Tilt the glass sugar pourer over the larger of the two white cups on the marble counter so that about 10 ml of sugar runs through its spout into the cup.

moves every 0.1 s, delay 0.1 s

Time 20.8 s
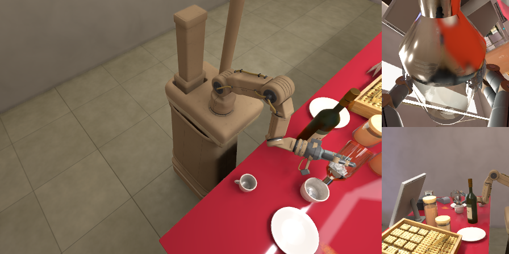C558 R630653312586479453544579544063t500460622i510537623m490538623e569615354

R504505504489499511500
R503503502489500512500
R501502501487500513500
R499501499487500513500
R498499497488500513500
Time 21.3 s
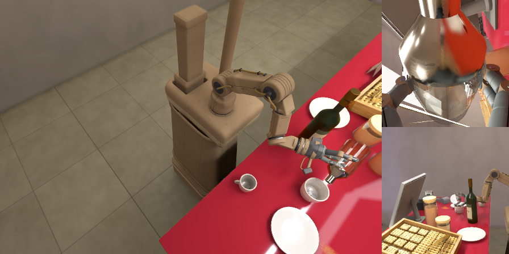C558 R633656315590489457523595523063t500460622i510537623m490538623e568613355

R497498495488500513500
R497498494487500513500
R496498493487500513500
R495497491487500513500
R494495490487500513500
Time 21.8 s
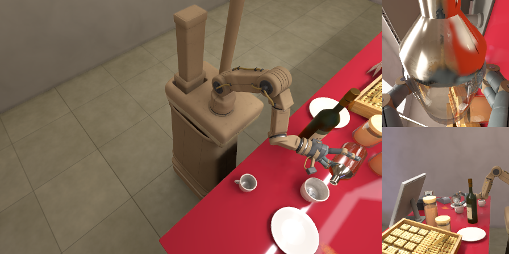C558 R632656312591501458498600498063t500460622i510537623m490538623e564609356

R494495490488500513500
R493496489488501513500
R492495487487501513500
R492494486487500513500
R492495486487500513500
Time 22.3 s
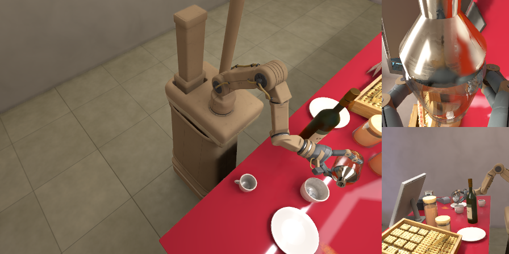C558 R628654307589513456473593473063t500460622i510537623m490538623e560604358

R491495486487500513500
R491495485488500513500
R491494485488500513500
R491495485487500513500
R490496484487501513500
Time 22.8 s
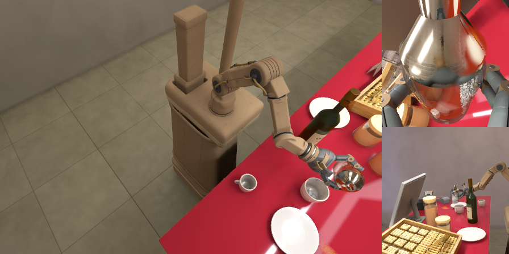C558 R624651299585523452452574452063t500460622i510537623m490538623e556602359

R490496484487501513500
R491496484488500513500
R492497485489500512500
R493498487490500510500
R494498490492500508500
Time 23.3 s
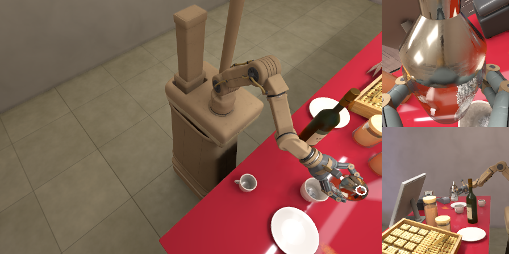C558 R619650290578531445437546437063t500460622i510537623m490538623e555601359

R496499494495501505500
R497499496497501503500
R498500498499500501500
hold
hold
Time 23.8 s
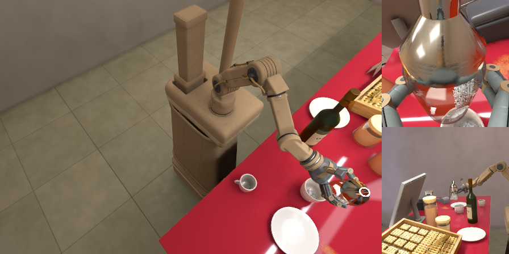C558 R617649287575532442434534434063t500460622i510537623m490538623e554601359

hold
hold
hold
hold
R496499499
